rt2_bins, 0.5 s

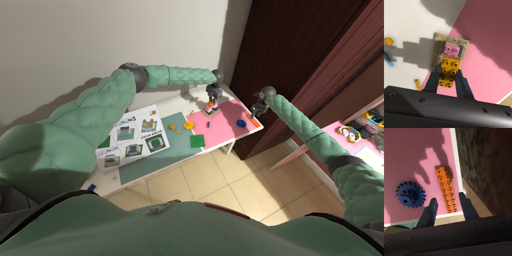R 821 -390 53, 0 0 -100, 51 -86 0, 45. L 893 -80 100, 0 0 -100, -70 -72 0, 30. Base. Head 5 55. Camera 139 2 846, 56 5 -83, 9 -100 0

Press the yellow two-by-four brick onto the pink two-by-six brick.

0 128 128 128 128 128 128 150 128 129 115 128 128 128 255 128 128 128 128 128
